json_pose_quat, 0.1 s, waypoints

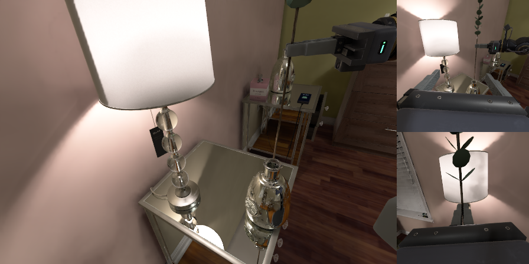R 448 -290 506, 100 5 -5, 5 -100 0, 3. L 380 21 490, 48 -87 -11, -88 -47 -11, 110. Camera 496 110 579, 31 -78 -54, -95 -30 -10
{"right": {"position": [0.448, -0.290, 0.506], "rotation": [0.017, -0.726, -0.022, -0.687], "gripper": 0.003}, "left": {"position": [0.380, 0.021, 0.490], "rotation": [0.307, 0.621, -0.412, 0.591], "gripper": 0.110}}

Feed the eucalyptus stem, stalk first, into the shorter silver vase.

{"right": {"position": [0.448, -0.290, 0.497], "rotation": [0.017, -0.729, -0.022, -0.684], "gripper": 0.005}, "left": {"position": [0.380, 0.020, 0.490]}}
